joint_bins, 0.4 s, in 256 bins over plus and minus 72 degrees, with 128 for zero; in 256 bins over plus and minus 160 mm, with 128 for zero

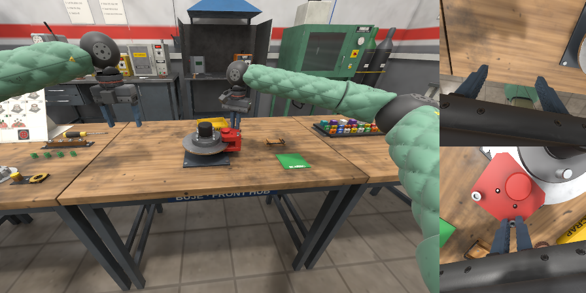R joints 100 39 -86 100 99 -98 -84, 786 -141 118, 0 0 -100, 57 82 0, 12. L joints 107 54 -85 112 -74 103 -124, 683 259 191, 0 0 -100, -6 -100 0, 80. Torso joints 477. Base. Head -6 31. Camera 152 -8 409, 85 -9 -53, -10 -99 0

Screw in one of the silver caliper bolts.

130 128 125 128 129 130 212 0 128 128 128 128 128 128 128 186 129 128 128 128 128 128
